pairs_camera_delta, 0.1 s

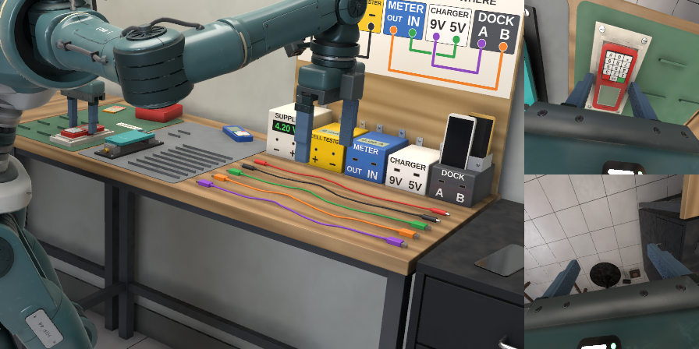R 93 -43 1173, -7 95 32, 59 -22 78, 110. L -453 -123 2015, -7 95 32, -82 -24 52, 58. Base. Camera 594, 6 -94 -32

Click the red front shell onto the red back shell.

R: position x=+0 y=+0 z=+0 | L: position x=+1 y=-10 z=-4 rotation rx=+0.0 ry=+0.0 rz=+0.0
